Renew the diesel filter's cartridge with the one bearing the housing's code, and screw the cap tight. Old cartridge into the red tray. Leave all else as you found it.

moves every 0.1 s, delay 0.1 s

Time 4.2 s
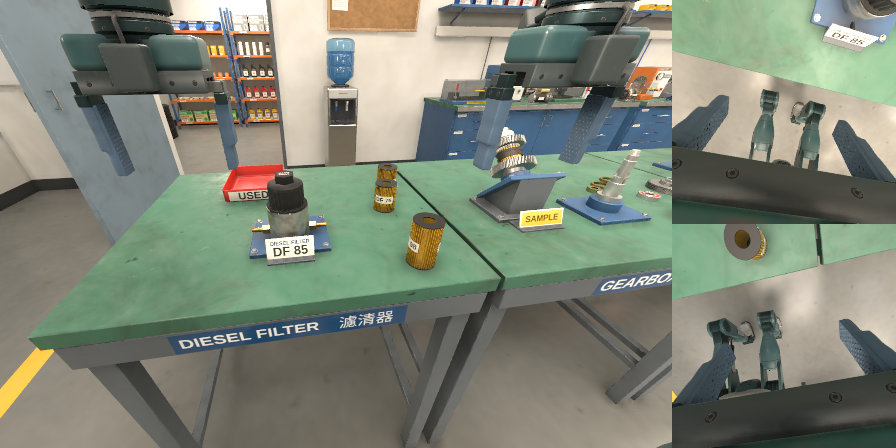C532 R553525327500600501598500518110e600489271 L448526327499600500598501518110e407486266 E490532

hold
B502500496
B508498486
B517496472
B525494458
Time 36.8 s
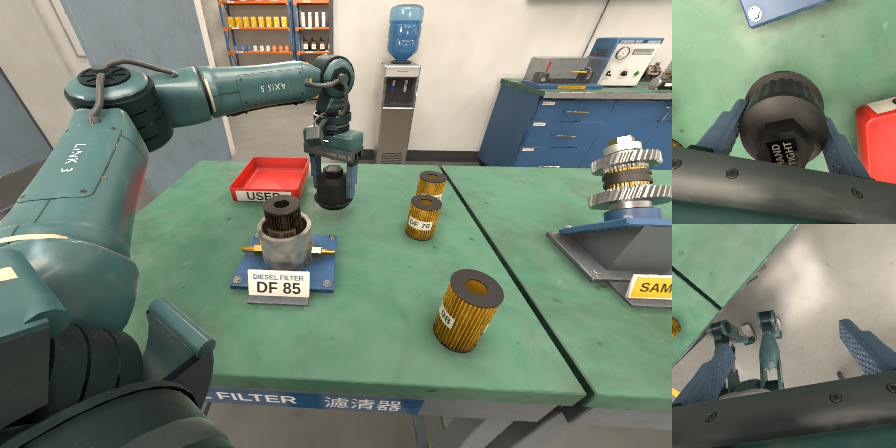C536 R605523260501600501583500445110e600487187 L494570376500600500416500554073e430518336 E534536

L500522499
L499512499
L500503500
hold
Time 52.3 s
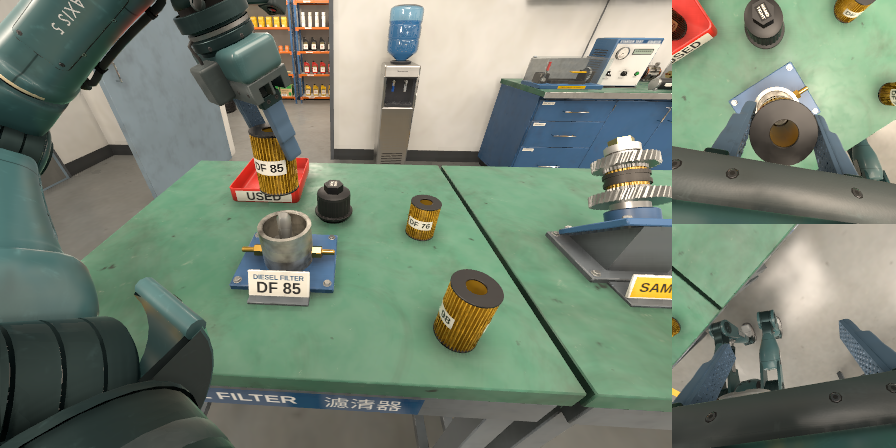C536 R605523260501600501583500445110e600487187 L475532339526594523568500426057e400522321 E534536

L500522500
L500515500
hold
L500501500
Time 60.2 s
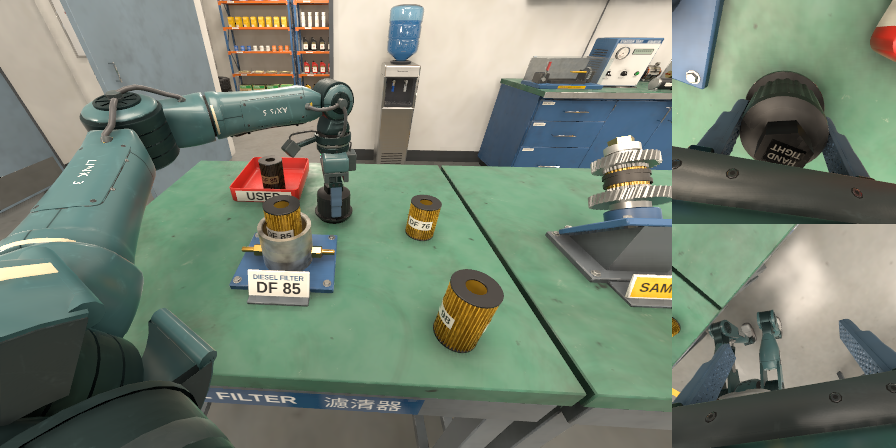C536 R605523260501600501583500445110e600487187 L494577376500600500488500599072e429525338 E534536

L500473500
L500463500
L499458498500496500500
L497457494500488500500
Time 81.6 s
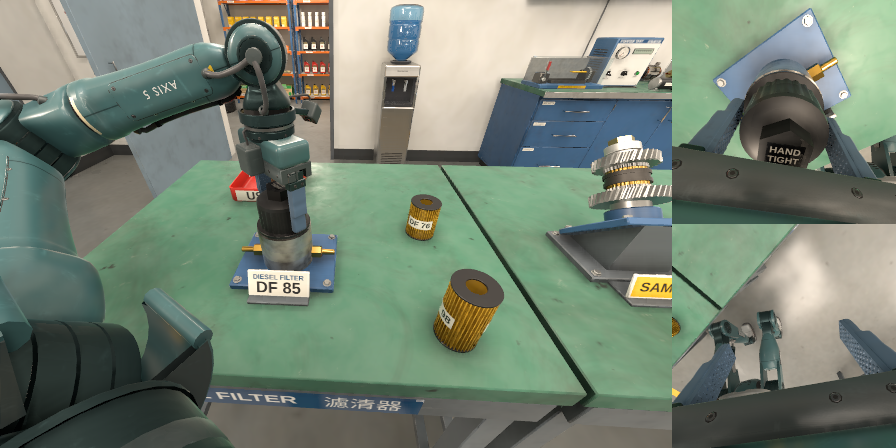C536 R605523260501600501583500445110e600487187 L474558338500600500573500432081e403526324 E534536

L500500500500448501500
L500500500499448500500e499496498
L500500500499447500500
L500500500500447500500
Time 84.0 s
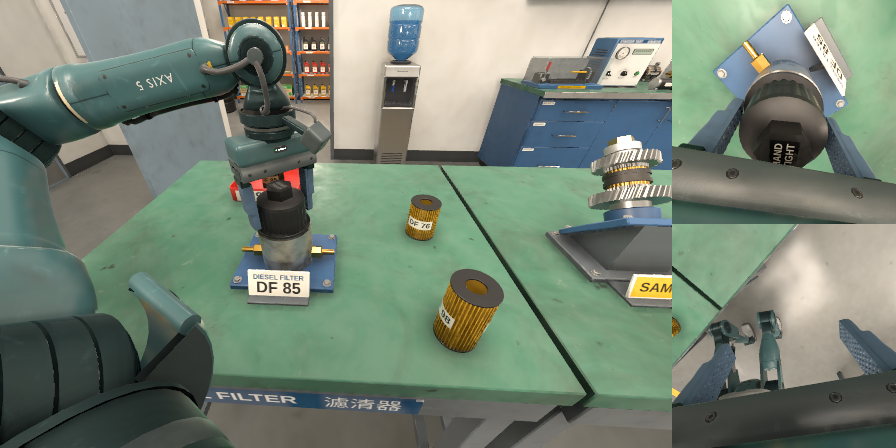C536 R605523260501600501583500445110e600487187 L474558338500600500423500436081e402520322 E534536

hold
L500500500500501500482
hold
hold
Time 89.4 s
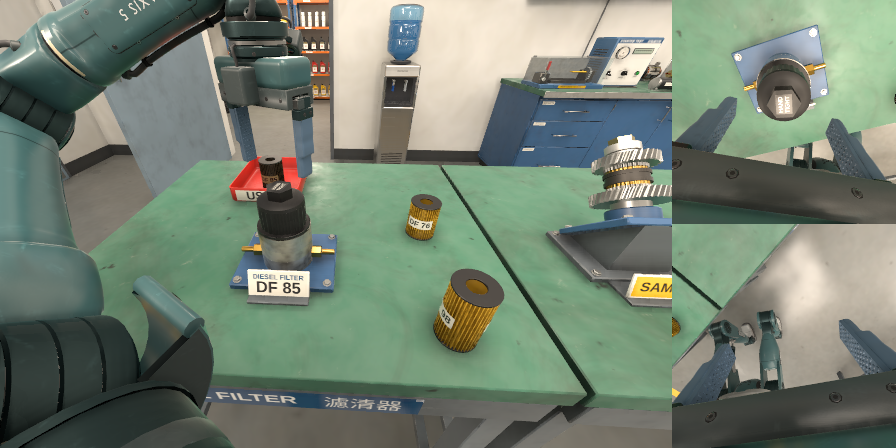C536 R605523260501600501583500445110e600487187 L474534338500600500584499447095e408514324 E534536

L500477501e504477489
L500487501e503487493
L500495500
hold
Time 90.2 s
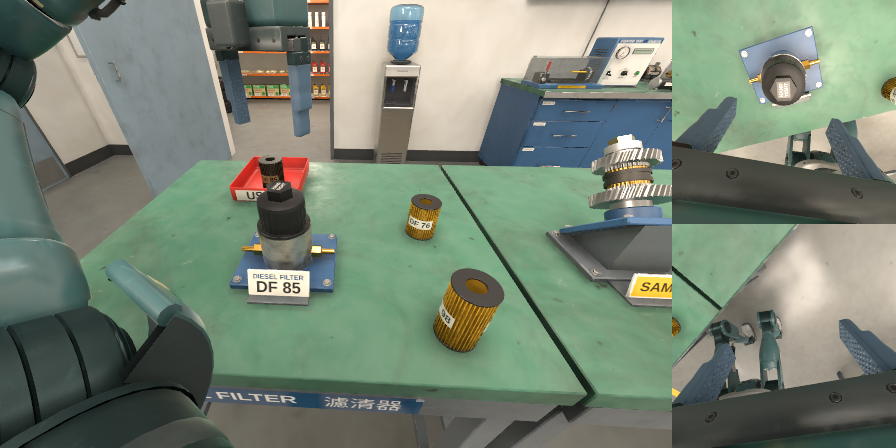C536 R605523260501600501583500445110e600487187 L474523338500600500585500447095e410503319 E534536

hold
hold
hold
hold
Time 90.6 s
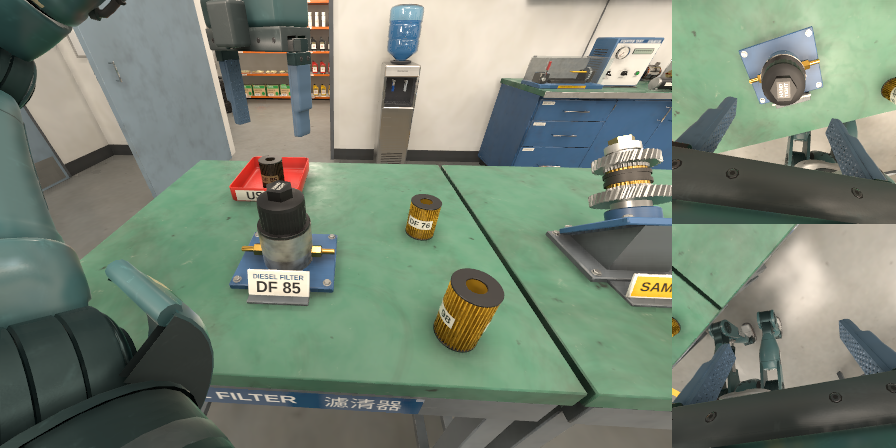C536 R605523260501600501583500445110e600487187 L474523338500600500585500447095e410503319 E534536

done
